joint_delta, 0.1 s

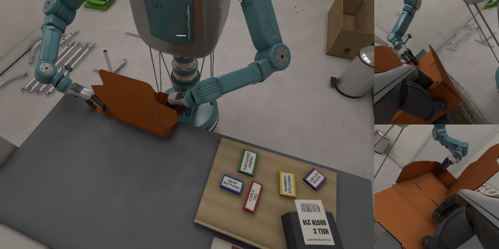R joints 52 44 -60 73 114 -63 -86, 483 -202 784, 0 24 -97, 0 97 24, 39, tips 15 20 124, 21 74 125, 4 74 125. L joints 34 39 -41 104 78 -70 -51, 408 128 804, 0 -9 -100, -3 100 -9, 4, tips 18 -38 123, 21 -55 124, 5 -58 123. Torso joints 287. Base. Camera 855 351 1499, -49 -20 -85, -34 94 -3

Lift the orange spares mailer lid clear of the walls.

R492503503503505502494492t500504500i500496500m500496500 L498500500500498505497496t505465480i499521489m500511494 B500500500
